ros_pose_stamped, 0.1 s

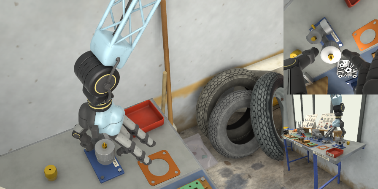R 771 -154 97, 0 0 -100, -93 38 0, 65, tips 0 -46 175, 30 123 158, 0 43 178, -30 123 158. Camera 803 567 1045, -13 -68 -72, -98 19 -1
pose: {position: {x: 0.7707, y: -0.1542, z: 0.0967}, orientation: {x: -0.558, y: 0.830, z: 0.001, w: 0.002}}
gripper: {position: 0.0652}
thumb: {thumb_x: 0.0000, thumb_y: -0.0456, thumb_z: 0.1753}
index: {index_x: 0.0303, index_y: 0.1234, index_z: 0.1582}
middle: {middle_x: 0.0000, middle_y: 0.0430, middle_z: 0.1778}
ring: {ring_x: -0.0303, ring_y: 0.1234, ring_z: 0.1580}

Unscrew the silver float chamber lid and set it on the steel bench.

pose: {position: {x: 0.7720, y: -0.1533, z: 0.0975}, orientation: {x: -0.410, y: 0.912, z: 0.001, w: 0.002}}
gripper: {position: 0.0462}
thumb: {thumb_x: 0.0000, thumb_y: -0.0346, thumb_z: 0.1753}
index: {index_x: 0.0303, index_y: 0.1246, index_z: 0.1574}
middle: {middle_x: 0.0000, middle_y: 0.0320, middle_z: 0.1778}
ring: {ring_x: -0.0303, ring_y: 0.1243, ring_z: 0.1569}
